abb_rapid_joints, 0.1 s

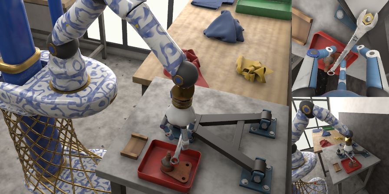R joints 15 36 0 95 0 49 -16, 542 -124 73, 0 0 -100, 100 2 0, 48, tips 0 -21 146, 27 26 147, -27 27 147. Torso joints 520. Base. Camera 692 -812 801, -28 73 -62, 93 36 0
MoveAbsJ [14.6,36.3,0.2,94.6,-0.2,49.2,-15.7], vmax, fine, tool0;
g_MoveTo 48.1;
Set_thumb [0.0,-20.5,145.8];
Set_index [27.2,25.9,147.2];
Set_middle [-27.2,26.5,147.3];
Set_torso [520.1];
Set_base [0.0,0.0,0.0];

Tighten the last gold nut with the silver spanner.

MoveAbsJ [15.5,36.2,0.8,95.3,0.3,48.9,-16.9], vmax, fine, tool0;
g_MoveTo 32.6;
Set_thumb [0.0,-20.7,145.9];
Set_index [25.4,13.6,146.2];
Set_middle [-27.2,14.5,146.8];
Set_base [-0.1,0.1,0.0];
